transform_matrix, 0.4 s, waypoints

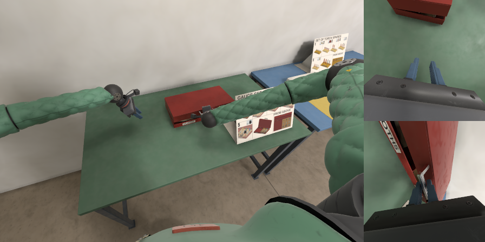R 751 -339 97, 74 -27 -61, 65 6 76, 14. L 789 67 151, 10 -41 -91, -99 -9 -7, 29. Base. Head -14 49. Camera 142 -21 795, 63 -16 -76, -25 -97 0
right matrix: 0.173 0.646 0.743 0.751 0.960 0.057 -0.273 -0.339 -0.219 0.761 -0.610 0.097; gripper: 0.014
left matrix: 0.052 -0.993 0.102 0.789 -0.907 -0.090 -0.412 0.067 0.419 -0.071 -0.905 0.151; gripper: 0.029
base: 0.000 0.000 0.000
head: -0.249 0.849

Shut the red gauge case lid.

right matrix: 0.179 0.623 0.762 0.747 0.958 0.065 -0.278 -0.340 -0.222 0.780 -0.586 0.080; gripper: 0.010
left matrix: 0.052 -0.993 0.102 0.789 -0.906 -0.090 -0.413 0.068 0.419 -0.071 -0.905 0.151
